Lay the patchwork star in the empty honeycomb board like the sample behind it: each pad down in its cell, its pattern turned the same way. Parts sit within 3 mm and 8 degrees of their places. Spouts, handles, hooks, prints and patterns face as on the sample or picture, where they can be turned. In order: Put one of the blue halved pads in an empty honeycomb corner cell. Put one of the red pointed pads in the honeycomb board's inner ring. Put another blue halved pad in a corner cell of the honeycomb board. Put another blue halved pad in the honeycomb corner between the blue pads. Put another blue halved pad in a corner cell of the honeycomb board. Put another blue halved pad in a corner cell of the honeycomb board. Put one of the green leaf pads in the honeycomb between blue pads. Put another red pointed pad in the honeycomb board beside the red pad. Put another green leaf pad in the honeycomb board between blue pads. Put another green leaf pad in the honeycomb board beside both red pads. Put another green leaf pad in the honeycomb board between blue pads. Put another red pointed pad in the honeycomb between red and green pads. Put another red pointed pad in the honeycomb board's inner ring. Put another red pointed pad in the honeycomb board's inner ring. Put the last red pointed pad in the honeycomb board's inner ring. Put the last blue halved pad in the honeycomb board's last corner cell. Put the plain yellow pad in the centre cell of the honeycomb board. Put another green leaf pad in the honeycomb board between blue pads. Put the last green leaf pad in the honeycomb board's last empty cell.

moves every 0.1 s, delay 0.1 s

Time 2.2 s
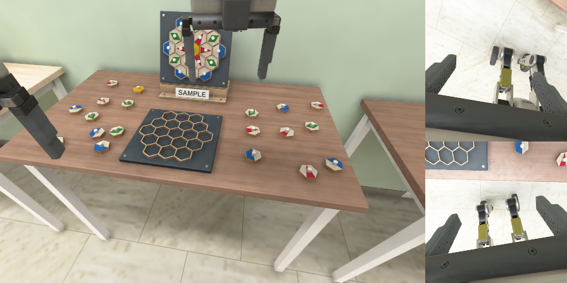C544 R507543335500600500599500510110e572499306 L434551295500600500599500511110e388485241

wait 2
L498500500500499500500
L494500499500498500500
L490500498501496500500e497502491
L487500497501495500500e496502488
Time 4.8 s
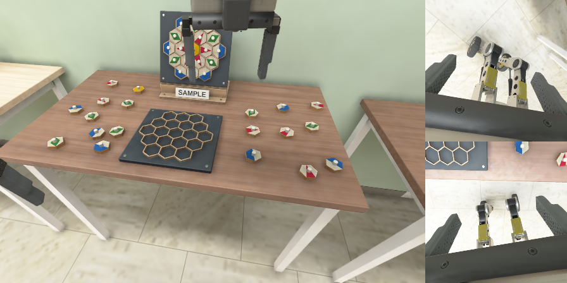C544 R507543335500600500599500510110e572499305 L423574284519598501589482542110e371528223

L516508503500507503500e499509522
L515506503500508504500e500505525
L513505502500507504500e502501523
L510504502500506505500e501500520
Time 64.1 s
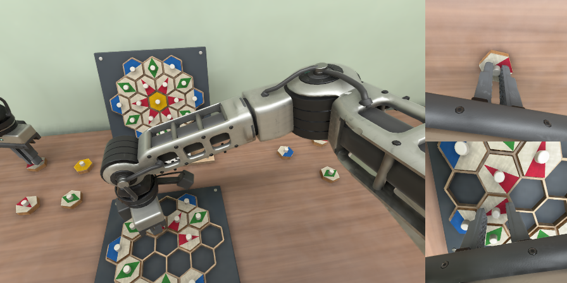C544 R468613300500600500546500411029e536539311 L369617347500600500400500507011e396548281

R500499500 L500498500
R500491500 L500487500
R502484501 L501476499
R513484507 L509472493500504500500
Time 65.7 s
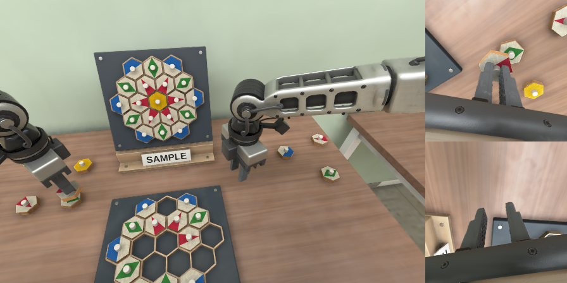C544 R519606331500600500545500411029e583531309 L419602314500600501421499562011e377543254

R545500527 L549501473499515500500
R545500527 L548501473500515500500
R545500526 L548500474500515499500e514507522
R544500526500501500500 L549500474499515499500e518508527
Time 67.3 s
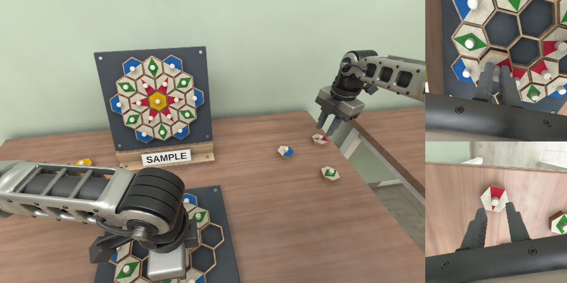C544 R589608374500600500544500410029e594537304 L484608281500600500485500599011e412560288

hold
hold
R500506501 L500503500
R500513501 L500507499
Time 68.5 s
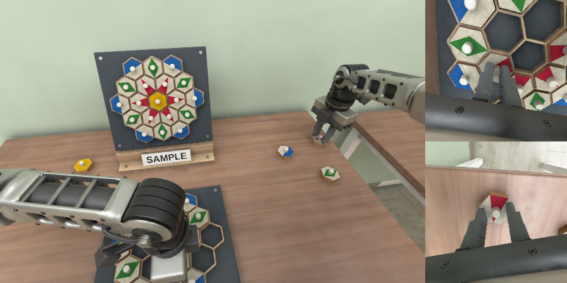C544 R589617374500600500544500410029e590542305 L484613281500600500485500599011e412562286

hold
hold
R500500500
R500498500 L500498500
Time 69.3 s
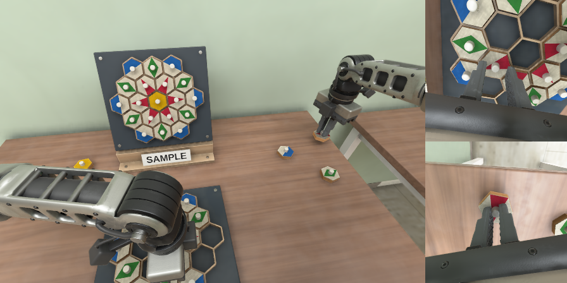C544 R588609373500600500544500410011e593538304 L482609281500600500485500599029e411560287

R467482477499498500500e517483490 L456493514500493500500
R459493472e514489490 L452498515500493500500
R456498470500499500500e510494493 L451499517500492500500
R455499470500498500500e505495495 L451500517500492500500
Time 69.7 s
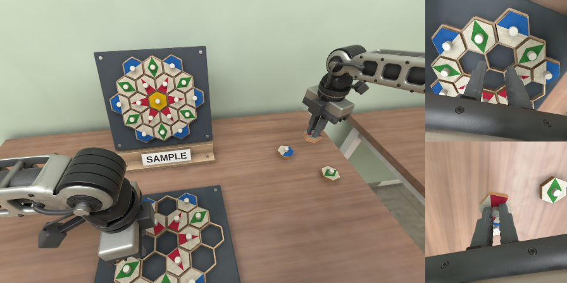C544 R572603363501600500546500411011e601531299 L463606288500600500475500597029e394553276

R455500470e500497500 L451500516500492501500
R456501471499498501500e497497502 L451500516500492501500
R456501471e492497506 L451500516500493500500
R456500470500498500500 L451500516500493500500
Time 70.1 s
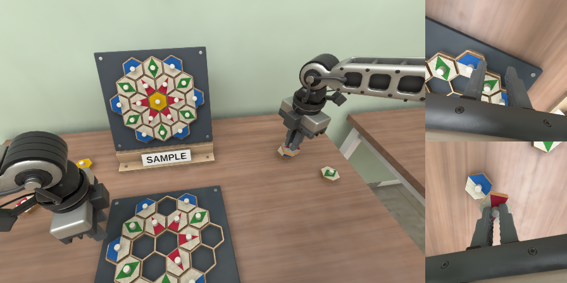C544 R553603349500600500548500412011e601529299 L441606295500600500463500593029e380546260

R456499470 L451500516500492500500
R456500471500499501500 L452500516500492500500
R456500471499499501500 L452500516500492501500
R456500470499498500500 L451501516500492501500
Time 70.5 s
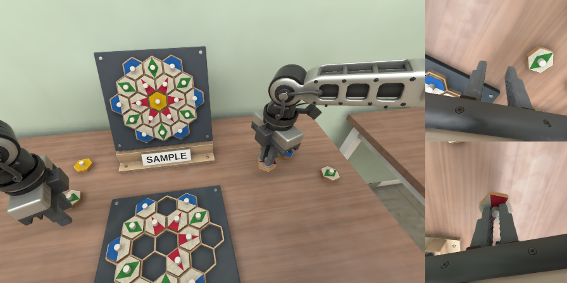C544 R533602336500600500550500413011e596529303 L419606302501600500452500588029e374541247

R456500470 L451500517500493500500
R456500471500498500500e470499514 L452500516500493500500
R456500471e465499514 L454501515501492501500
R456500470500499500500e464501512 L457502514501492501500
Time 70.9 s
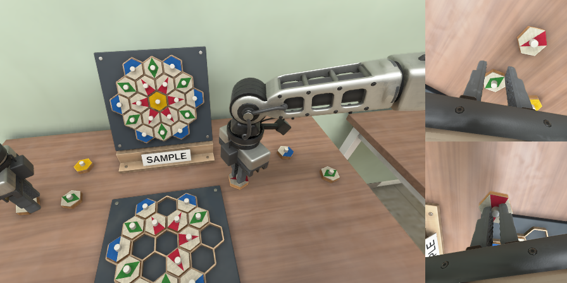C544 R513603322500600500552500415011e584529309 L397606309501600500442501581029e373539242

R456501470500498500500e461502511 L466505511500494500500e500501502
R456500471 L478506508500495500500
R456499471500499501500 L489504505
R456501471500498501500
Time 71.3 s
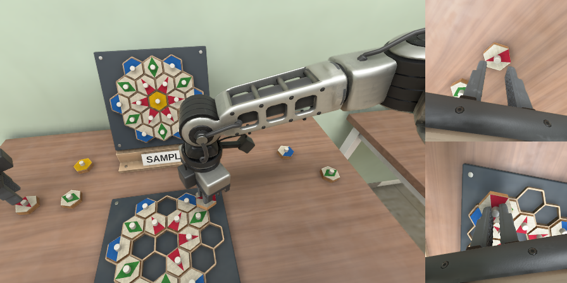C544 R494602309501600500554500416011e565529313 L384608313501600500435500576029e373538243

R456500471
R456500471500499500500
R458503472500498500500
R462506475
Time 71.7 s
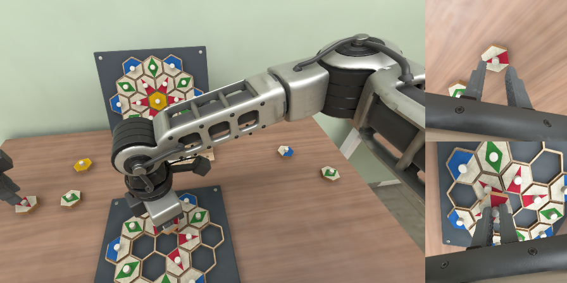C544 R474603296501600500556499417011e545531313 L384608313500600500435500576029e373538243

R473511482500499501500
R484515489500499501500
R493510495
hold
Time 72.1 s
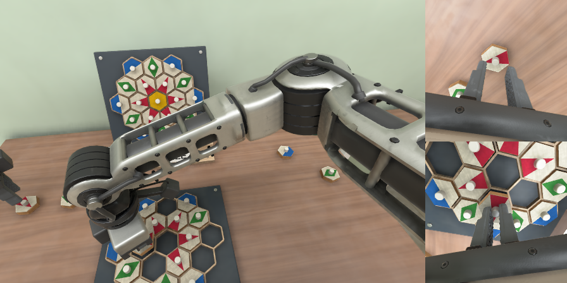C544 R464608288500600500558500418011e531535309 L384608313500600500435500576029e373538243

hold
R500503501 L500506500
R499507501 L500513500
R499508500500501500500 L500515500
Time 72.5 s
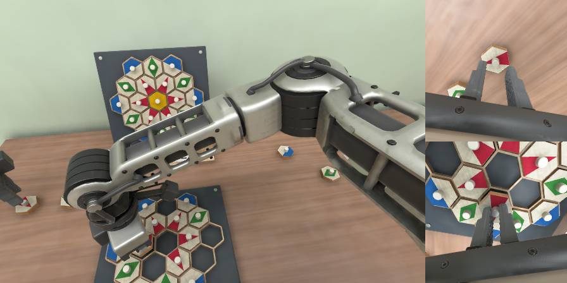C544 R464609289500600500557500418011e530536309 L384610313500600500435500576029e373539243

R500507500 L500512501
R500507500 L501511501
R500508500 L501509500
L500505500
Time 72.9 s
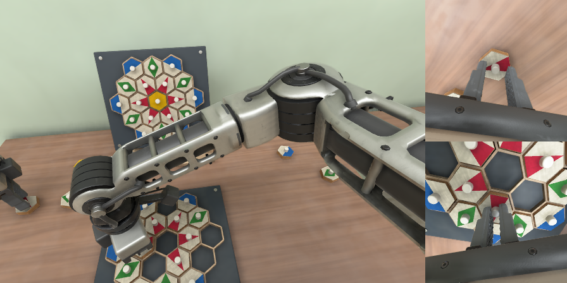C544 R463612289500600500557500418011e530538309 L384616313500600500435500576029e374540244

hold
hold
R500500500500500500518 L500500500500500500471
hold
hold
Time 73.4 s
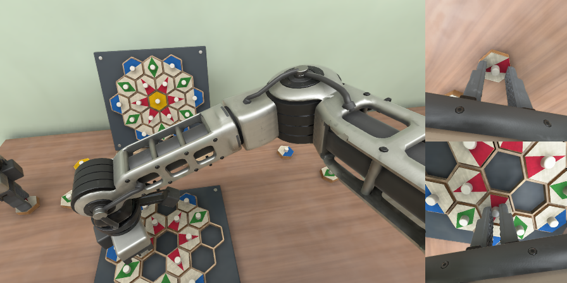C544 R463613289500600500557500418016e530539309 L384616313500600500435500576017e374541245

hold
R500499500 L500498499
R500492500 L500487500
R503484502 L501475500
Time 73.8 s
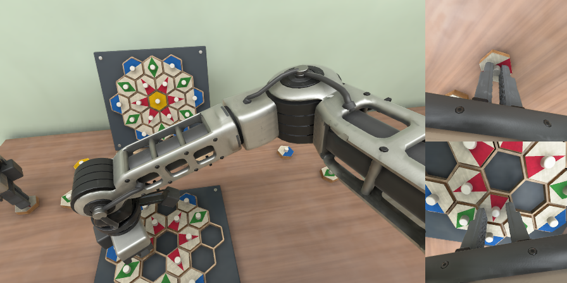C544 R463612288500600500557500418029e530539309 L384615313500600500435500576011e374541244

R515483511 L509471496500505500500
R528487522 L520474492500512500500
R537493528 L530482489500516500500
R541498530500501500500 L537491486499518500500
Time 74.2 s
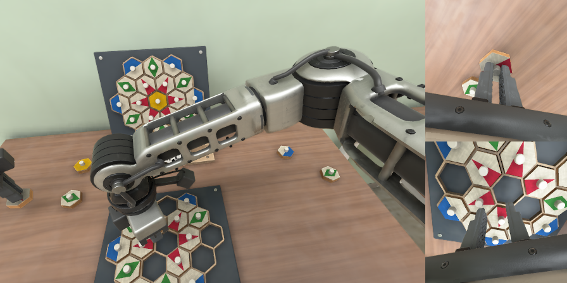C544 R472606295500600500557500418029e538534312 L390604311500600501444499583011e373537242

R542500530 L540497484499518500500
R542500531 L541499484500518499500
R541500531500501499500 L541500484500519499500
R541500531 L541501484499519500500
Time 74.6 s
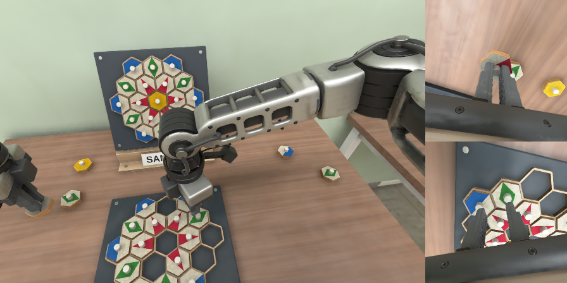C544 R491606309500600500556500417029e558532314 L408602304500600501470499595011e373537241

R542500531500501500500e537494495 L540501484499519500500
R542501531 L541500484500519500500
R541500531 L541500484500518500500
R541500531500501500500 L540500484500518499500
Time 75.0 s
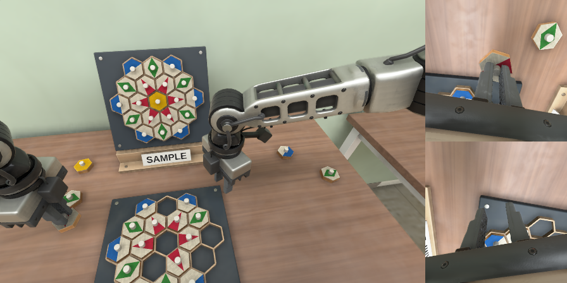C544 R509606323500600500555500416029e575530312 L426603297500600500499500600011e374540246

R542500531 L540500484500519499500e509506523
R542500531500501499500 L541500483499519500500
R541500531 L541500485500518500500
R541500531500501500500 L540500485500518500500
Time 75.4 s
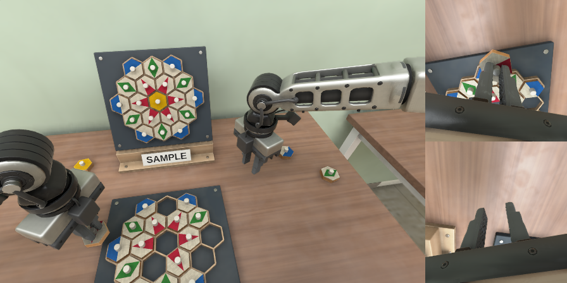C544 R527606337500600500554500416029e588530307 L444602290500600500528500596011e378543257

R541500531 L540500484500519500500
R541500531 L540501483500519500500
R540501530500501499500 L538504484499518499500
R537503527 L534508487499518499500
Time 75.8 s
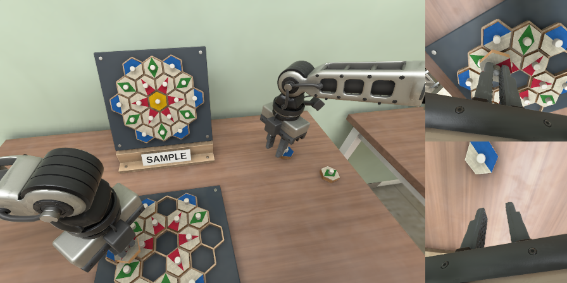C544 R546606351500600500553500415029e595531303 L462603283500600500554500584011e389549272

R528505521 L524512491500516500500
R519507514 L514513494500513500500
R509504507 L506509497500507500500
hold
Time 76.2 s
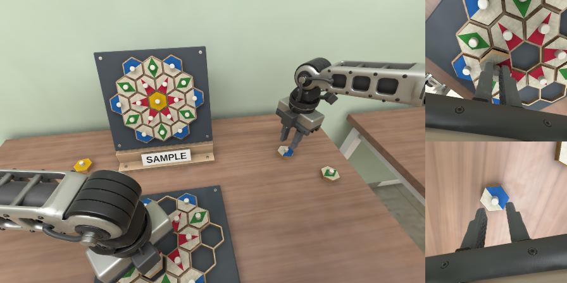C544 R557608359500600499552499415029e596533303 L471608279500600499571500570011e399555280

hold
hold
hold
R500507500e499500500 L500503500
R500513500e496503503 L501506500
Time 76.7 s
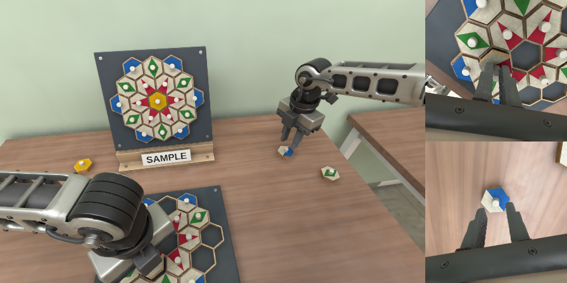C544 R557608360500600500552499415029e596533303 L471608279500600500572500570011e399555281

R500515500 L501508500
R500513500 L500508500
R501511500 L500507500
R500509500 L500507500
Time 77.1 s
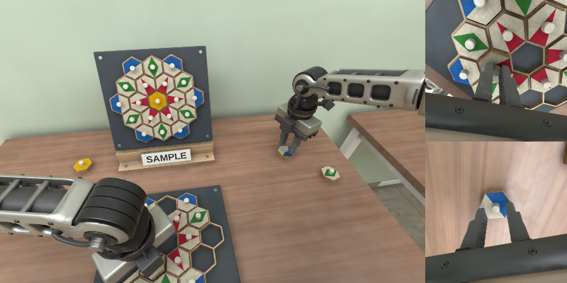C544 R557614360500600499552499415029e594535303 L472611279500600500572500570011e400557280

R500506500 L500505500
hold
hold
R500500500500501500471 L500501500500500500518
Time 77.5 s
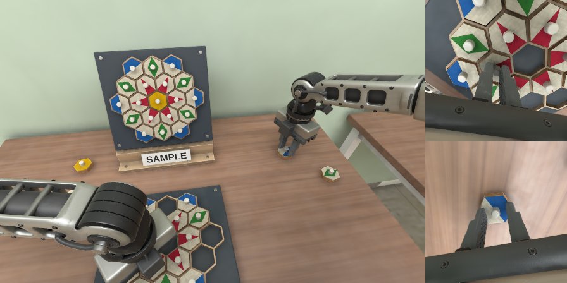C544 R557616360501600500552499415029e594536304 L472613279500600500572500570011e399558280

hold
hold
hold
R500498500 L500498500
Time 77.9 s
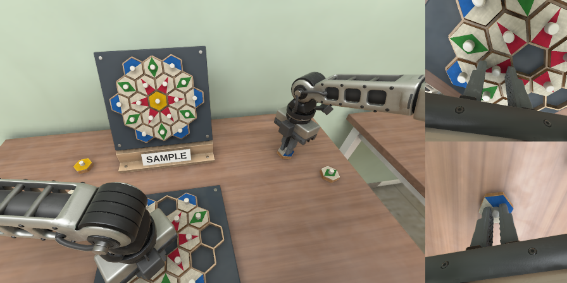C544 R557616360500600500551499414011e594536303 L472613279500600500572500570029e399558280

R500487500 L500491500
R498475499500499501500 L497484501
R491470491500496501500 L481484505
R483472481500492500500 L463487510e465477474
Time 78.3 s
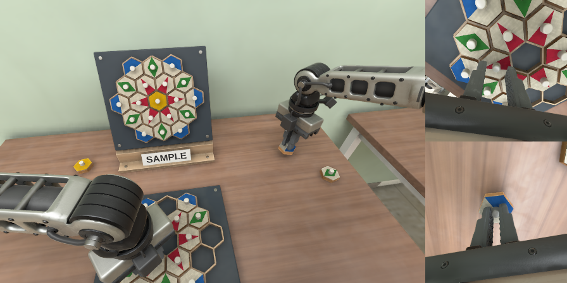C544 R556609359500600500552500415011e595534303 L470608279500600500572500570029e399556280

R475481472500490499500 L453493514e459475463
R469492465500489500500 L450498518e463477458
R467498463499488500500 L450500523
R467499463499488500500 L452499526500499500500
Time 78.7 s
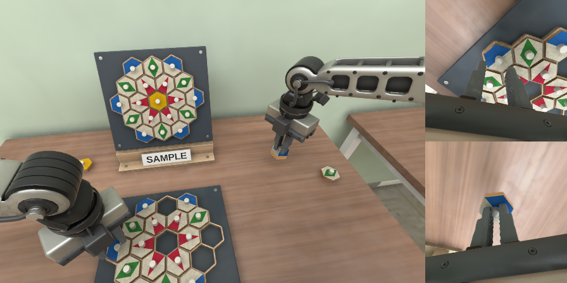C544 R545603345500600500565500424011e598529301 L449606286500600500572500570029e383546265

R466500463500488500500 L454500529
R466500462500488500500 L456500533
R466500463499488500500e485497509 L459500537
R467501463499488501500e482497510 L462500540
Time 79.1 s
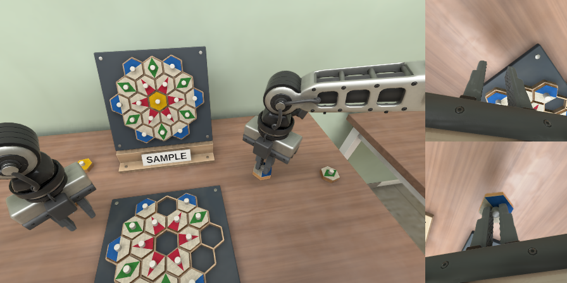C544 R530602329501600500578500438011e595528303 L429606300501600500571500571029e376540253

R467501462500488501500 L466500543500499501500
R466500462500488500500 L470500545
R466500463499488500500 L473500547
R467501464499488500500 L476500549
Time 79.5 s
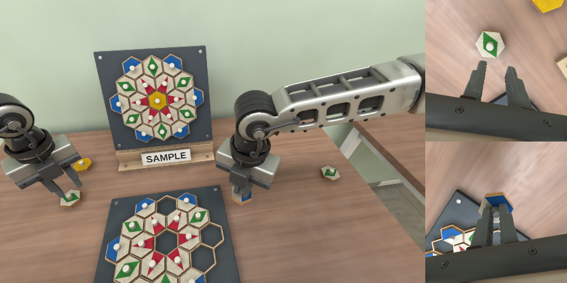C544 R515602312501600500589500454011e586527308 L414605319500600499570500571029e377540257

R469503465500488500500 L482501549e518500531
R472506468500489500500 L486502546
R480512477500490501500 L490505536501499500500
R488515486500492501500 L494508525
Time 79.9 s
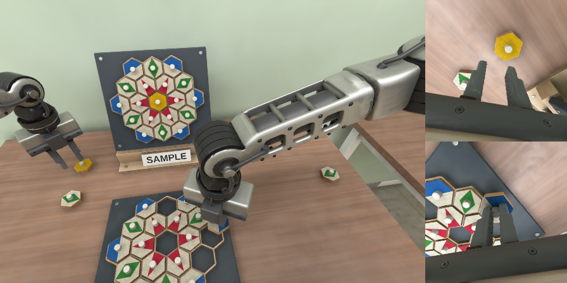C544 R502605297501600500595499470011e570529313 L406607340501600499570500571029e385541270

R494509494500495500500 L498506513
hold
L500501500500500501500
hold
